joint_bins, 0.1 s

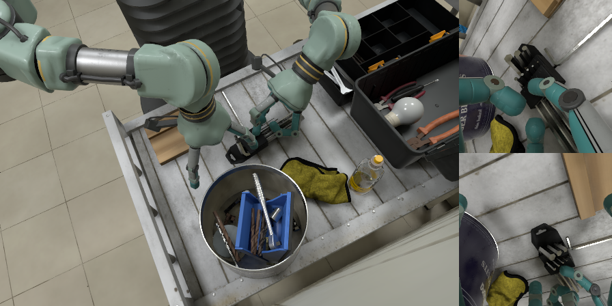R joints 88 23 -97 82 -121 99 81, 558 -112 74, 0 0 -100, -61 79 0, 142, tips 0 -82 147, 70 41 146, -71 41 146. L joints 39 15 -30 87 -139 96 168, 546 -5 36, 10 -76 -64, -93 16 -34, 10, tips 0 -1 146, 16 -10 108, -16 -10 109. Torso joints 206. Base. Camera 858 -147 643, -43 9 -90, 44 89 -12

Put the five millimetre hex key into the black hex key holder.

128 129 128 130 128 128 127 241 128 134 128 123 126 128 133 126 128 129 128 128 129 128 129 129 45 128 128 128 128 128 128 128 128 128 128 128 128 128
